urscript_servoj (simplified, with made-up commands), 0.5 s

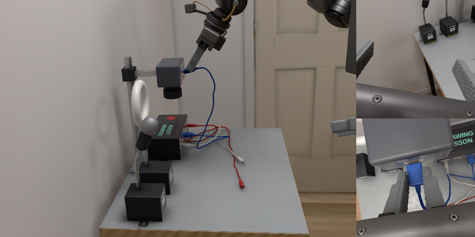R joints 130 21 -128 107 -71 -1 19, 600 -262 327, 47 -28 -84, -50 -86 0, 20. L joints 22 48 -7 134 -52 -19 -126, 517 222 284, 71 -66 -25, -69 -59 -42, 110. Torso joints 747. Camera 1040 743 578, -34 -87 -35, -92 38 -7
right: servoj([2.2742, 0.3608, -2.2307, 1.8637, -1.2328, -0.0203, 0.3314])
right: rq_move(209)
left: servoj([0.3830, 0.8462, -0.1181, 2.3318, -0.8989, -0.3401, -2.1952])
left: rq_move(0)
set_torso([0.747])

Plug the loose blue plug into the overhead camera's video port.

right: servoj([2.2741, 0.3528, -2.2314, 1.8940, -1.2442, -0.0700, 0.3734])
right: rq_move(255)
left: servoj([0.3880, 0.8423, -0.1230, 2.3259, -0.9010, -0.3415, -2.1978])
